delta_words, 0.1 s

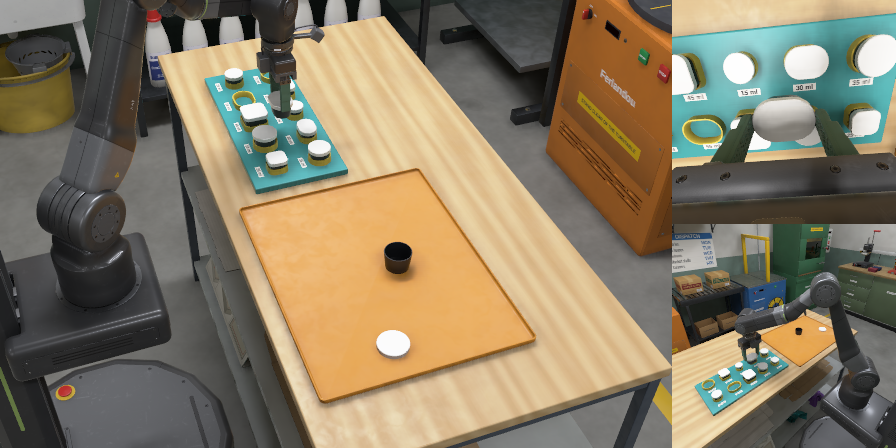R -116 1082 1620, 0 100 -1, 34 -1 -94, 66. Base. Camera 2015, 0 67 74, 100 -1 0

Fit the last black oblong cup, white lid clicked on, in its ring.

R left 36 down 1 away 42 tipaway 0 close 10 B500500500
